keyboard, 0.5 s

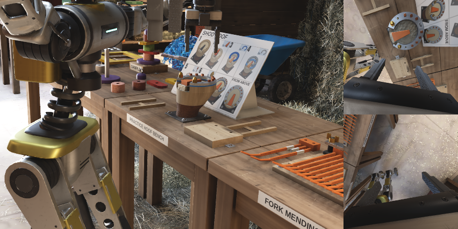R -7 69 674, 0 100 0, -24 0 -97, 110. L 103 201 1386, 0 100 0, 100 0 4, 80. Base. Camera 452, 1 29 96, 100 -4 0

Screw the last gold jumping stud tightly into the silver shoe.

esc
